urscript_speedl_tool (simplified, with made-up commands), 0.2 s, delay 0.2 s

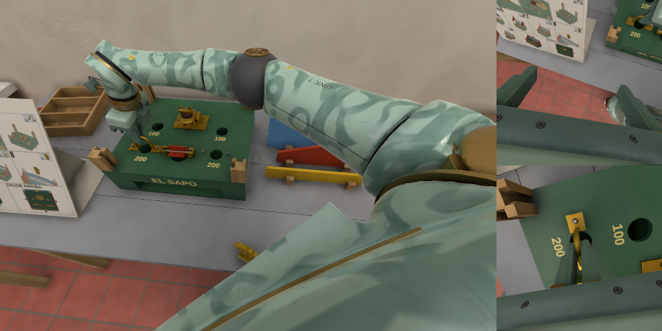R -308 415 394, -21 98 2, 11 0 99, 7. L -431 139 165, -23 90 37, 97 25 1, 110. Base. Head -34 54. Camera 571, 0 81 58, 100 0 0

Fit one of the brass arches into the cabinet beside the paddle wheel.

right: speedl(in_tool([0.003, -0.003, -0.002, 0.00, 0.00, 0.00]), a=5)
right: rq_move(201)
left: speedl(in_tool([0.000, 0.000, 0.000, 0.00, 0.00, 0.00]), a=5)
left: rq_move(0)
set_base([0.000, 0.000, 0.00])
set_head([0.00, 0.00])
